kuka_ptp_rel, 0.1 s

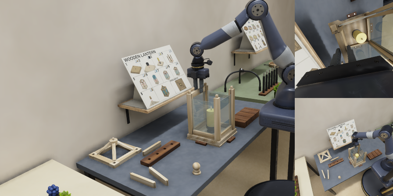R joints -31 33 83 -1 64 -59, 461 235 972, 0 -1 -100, -100 0 0, 22. Torso joints 493. Base. Camera -384 1561 1462, 65 -70 -31, -75 -65 -9

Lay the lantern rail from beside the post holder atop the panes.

GRIP(27.7)
